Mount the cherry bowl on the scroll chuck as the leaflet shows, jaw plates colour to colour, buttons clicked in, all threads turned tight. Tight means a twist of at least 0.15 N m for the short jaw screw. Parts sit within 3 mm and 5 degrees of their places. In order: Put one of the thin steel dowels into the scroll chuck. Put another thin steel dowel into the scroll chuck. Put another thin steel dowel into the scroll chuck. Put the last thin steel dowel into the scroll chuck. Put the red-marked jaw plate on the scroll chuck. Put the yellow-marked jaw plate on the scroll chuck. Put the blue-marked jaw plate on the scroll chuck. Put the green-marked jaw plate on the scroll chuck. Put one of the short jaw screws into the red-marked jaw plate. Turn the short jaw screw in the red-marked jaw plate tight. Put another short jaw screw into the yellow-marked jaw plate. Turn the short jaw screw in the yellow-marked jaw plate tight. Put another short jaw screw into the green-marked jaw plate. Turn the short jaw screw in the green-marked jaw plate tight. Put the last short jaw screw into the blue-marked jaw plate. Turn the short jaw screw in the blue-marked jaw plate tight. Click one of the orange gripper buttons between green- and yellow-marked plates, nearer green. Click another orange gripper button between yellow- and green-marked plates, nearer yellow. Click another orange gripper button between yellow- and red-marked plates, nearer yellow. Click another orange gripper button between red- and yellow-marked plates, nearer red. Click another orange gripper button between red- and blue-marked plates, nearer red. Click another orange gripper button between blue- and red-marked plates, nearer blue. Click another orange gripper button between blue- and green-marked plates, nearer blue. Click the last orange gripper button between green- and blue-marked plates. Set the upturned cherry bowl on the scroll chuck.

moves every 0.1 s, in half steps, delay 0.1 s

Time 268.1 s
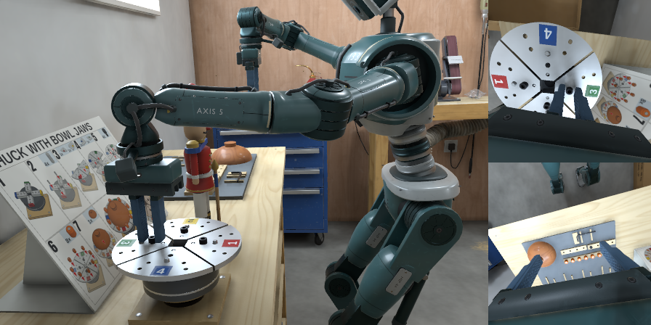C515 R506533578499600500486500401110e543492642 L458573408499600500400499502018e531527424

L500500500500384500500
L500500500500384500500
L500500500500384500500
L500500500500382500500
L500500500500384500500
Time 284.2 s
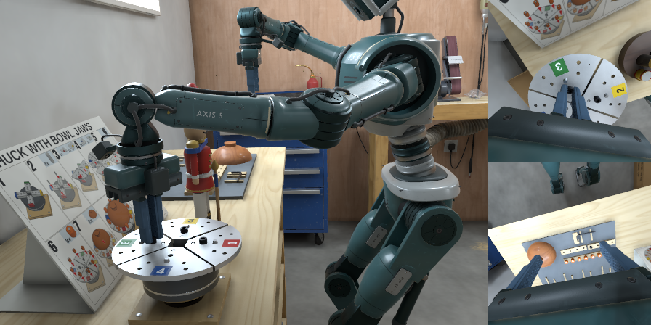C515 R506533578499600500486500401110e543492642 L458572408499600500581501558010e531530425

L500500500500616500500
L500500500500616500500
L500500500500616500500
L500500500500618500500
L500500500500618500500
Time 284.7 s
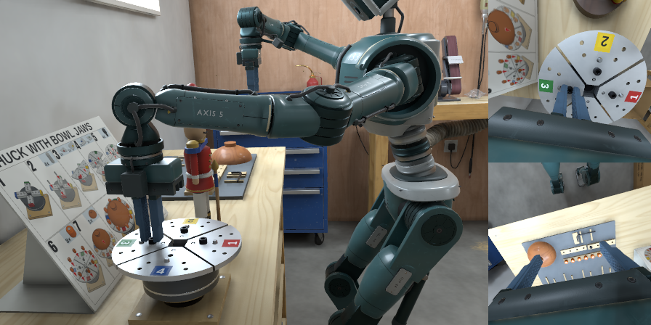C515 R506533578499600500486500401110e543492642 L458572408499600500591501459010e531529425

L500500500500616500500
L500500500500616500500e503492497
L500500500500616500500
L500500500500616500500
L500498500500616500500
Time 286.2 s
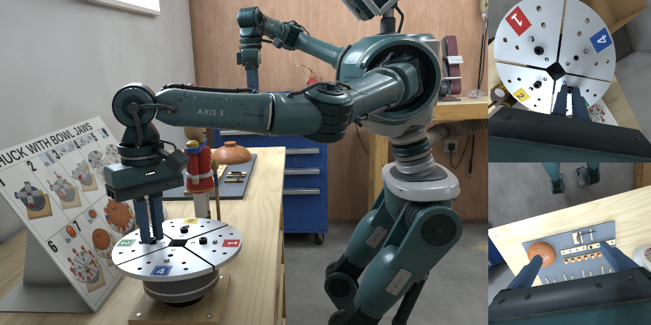C515 R506533578499600500486500401110e543492642 L458573408499600500415499448010e531527424

L500498500500574500500
L500498500500560500500
L500498500500548500500
L499498502500540500500
L499498502500536500500
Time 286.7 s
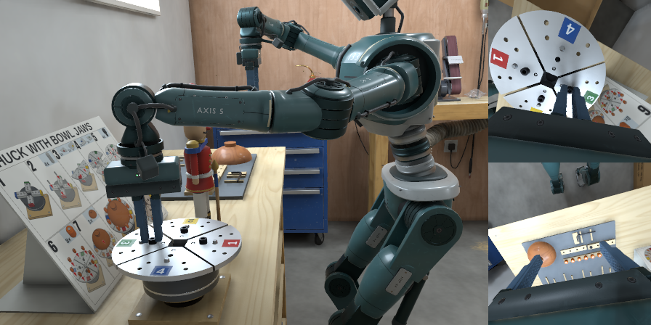C515 R506533578499600500486500401110e543492642 L458573408499600500400499496011e531526424

L499498502500534500500
L500498500500532500500
L500498500500530500500
L500498500500520500500
hold
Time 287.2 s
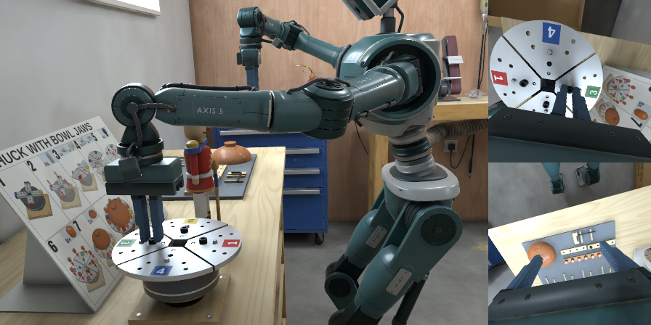C515 R506533578499600500486500401110e543492642 L458573408499600500402500521012e531526424

hold
L500498500500502500510
L500498500500502500508
L500500500
hold
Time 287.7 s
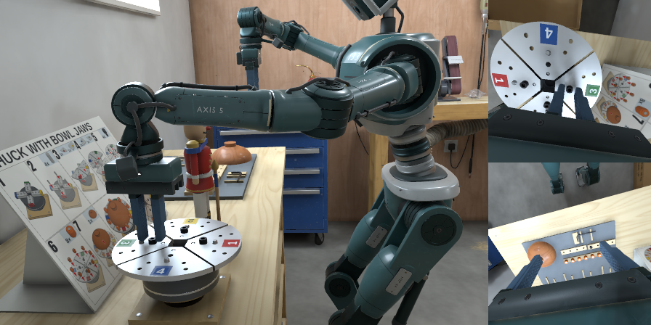C515 R506533578499600500486500401110e543492642 L458572408499600500403499522020e531526424

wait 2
L503486500
L506472499500498500505
L523472501500490500500
L542482503500482500500
L568492502500474500500
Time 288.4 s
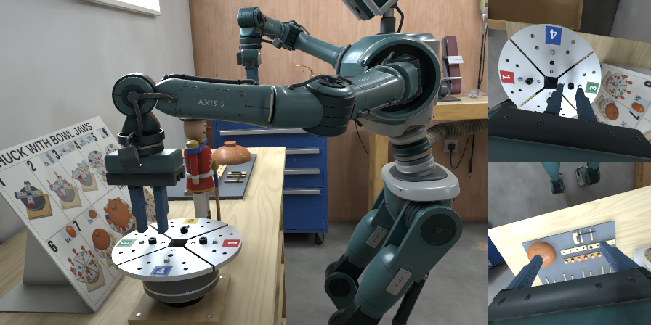C515 R506533578500600500486500401110e543492642 L461568408499600500402499518025e536526420

L587496504500466500500
L599498506500462500500
L601498505503460500500
L601498505503460500500
L601498505501460498500
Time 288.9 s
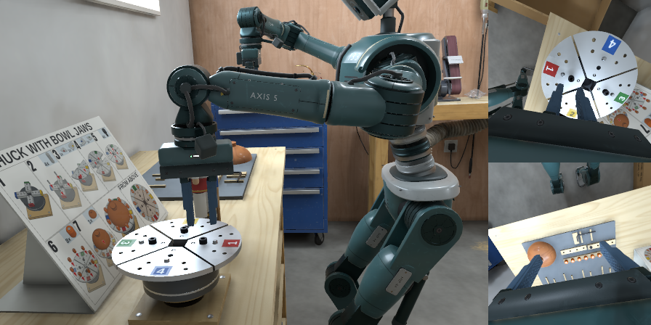C515 R506533578500600500486500401110e543492642 L484567409499600499401498487025e562523407

L600498507501460498500
L601498505501460498500e601466487
L601500505503460500500
L601500505503460500500
L601500505501460498500
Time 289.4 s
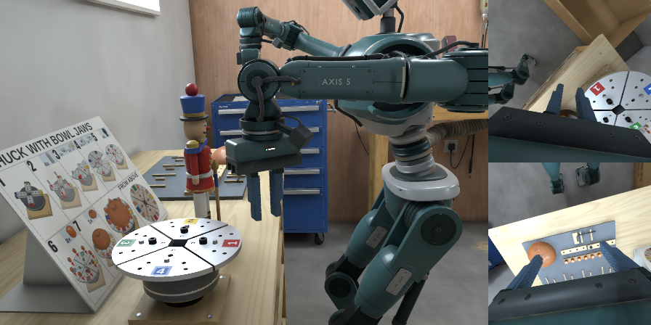C515 R506533578500600500486500401110e543492642 L513567411498600500413499450025e588513405

L600500507501460498500
L599498506500460500500e598476526
L597498504500462500500e600482533
L595500508501462498500
L588500513501462498500
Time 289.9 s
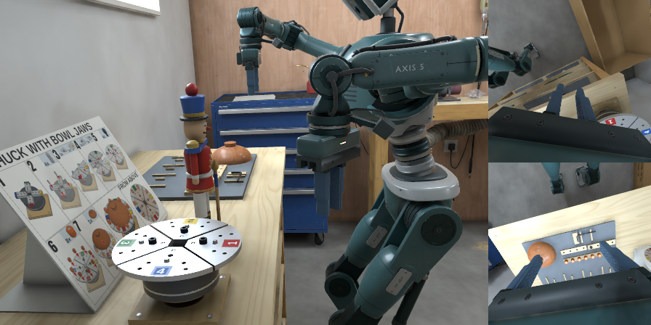C515 R506533578500600500486500401110e543492642 L536566412498600499434498425025e614507412

L564502526501464498500
L531504541500468500500
L496508561501472498500
L471510577501474498500e462504477
L455512590500474500500e434512464
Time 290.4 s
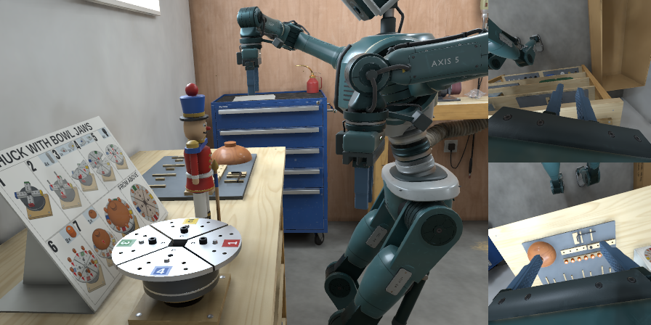C515 R506533578499600500486500401110e543492642 L544568425499600500461500408025e619505415

L449512598500472500500
L448512602502472501500
L448512602502470501500
L447512599500470500500
L447512599500470500500
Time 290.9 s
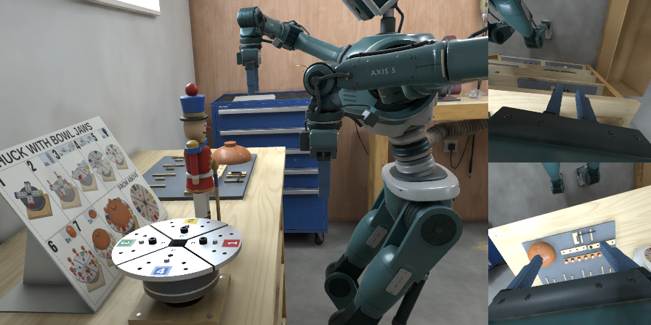C515 R506533578499600501486500401110e543492642 L532571449499600500482500402025e591511406

L446512601502472501500
L448512602502472501500
L448512602500470500500
L446512601500470500500e359562550
L445512602502470501500
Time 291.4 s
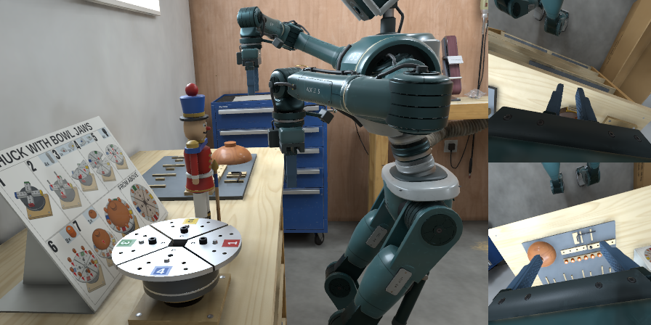C515 R506533578499600501486500401110e543492642 L518574475499600500508500400025e552528411

L448510602502472501500
L449512600502472501500
L448512602500472500500
L448512602500472500500
L448512602502472501500
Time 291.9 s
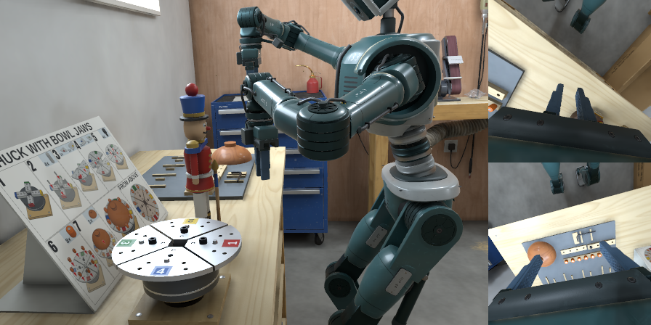C515 R506533578499600501486500401110e543492642 L504577501499600500533500406025e525538434

L448512602502472501500e437500593
L449512600502472501500e444486591
L446510601500472503500e451486594
L446512601502472501500
L446512601502472501500
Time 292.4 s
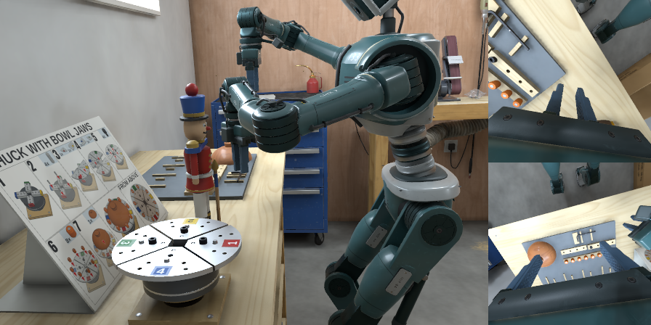C515 R506533578499600501486500401110e543492642 L491580527499600499556500417025e511537459

L447512599502472501500
L449510600502472501500
L449512598502472501500
L453512586502476501500
L461512569503480503500
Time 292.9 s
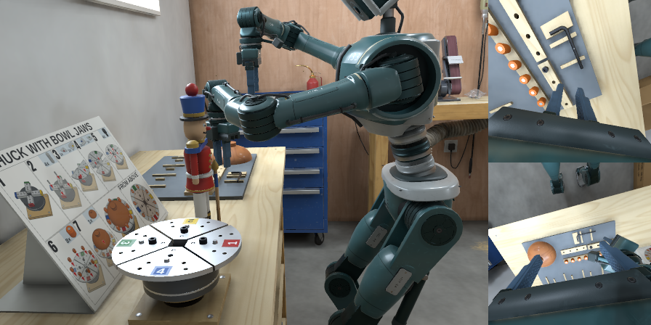C515 R506533578499600501486500401110e543492642 L478583553499600500575500434025e507537487

L475520544503488503500
L485528521502494501500
L494526508
L497516503
hold
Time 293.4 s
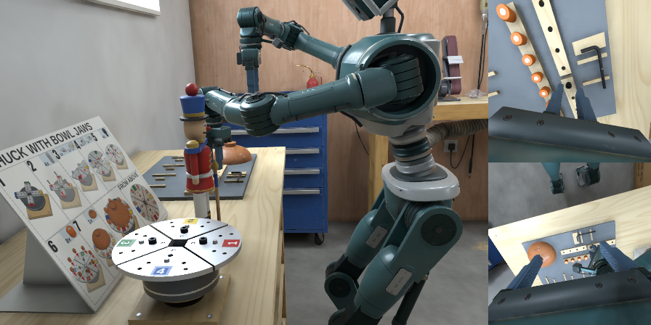C515 R506533578499600500486500401110e543492642 L473588561499600500580501440025e508538495

hold
hold
hold
hold
L498510499
L497518497
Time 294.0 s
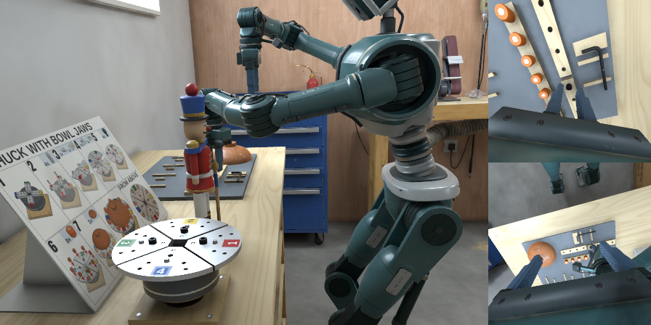C515 R506533578499600500486500401110e543492642 L473589561499600500580501440025e508539494

L497522497
L498516499
L500512500
L500508500
hold
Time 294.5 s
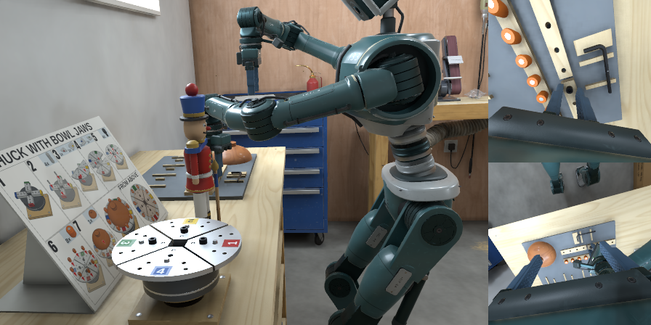C515 R506533578499600500486500401110e543492642 L472593561499600500580501440025e509541494

hold
L502500501500500500475
hold
hold
hold
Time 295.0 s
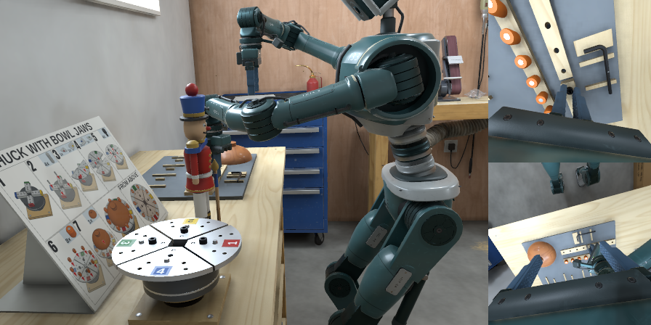C515 R506533578499600500486500401110e543492642 L472593561499600500580501440011e509541494

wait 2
L500484500e497486497
L500466500
L501454496500498500500
L506454489500496500500
L514464470500492500500
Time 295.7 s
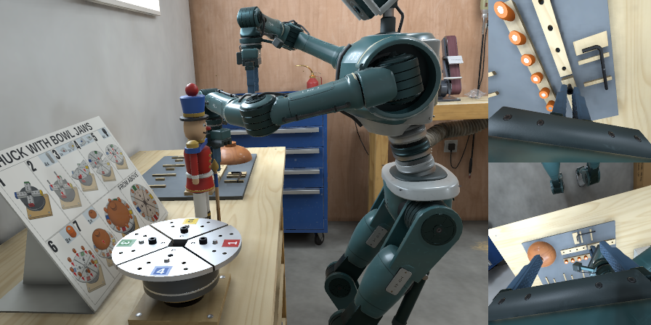C515 R506533578499600500486500401110e543491642 L473585560499600500581501441011e508537493

L525476451500484500500
L537486427500478500500
L547488411500472500500e503510402
L553488401500470497500e511508392
L555486398500468497500
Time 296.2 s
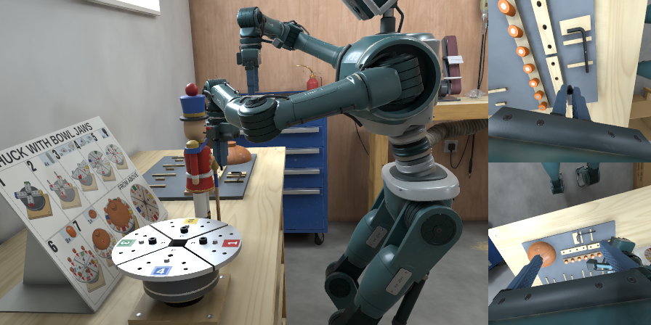C515 R506533578500600500486500401110e543492642 L481581544497600501590503456011e508539471

L552486398498468499500
L552486398498468499500
L554486397500470497500
L554486399500472497500
L554486399498478499500
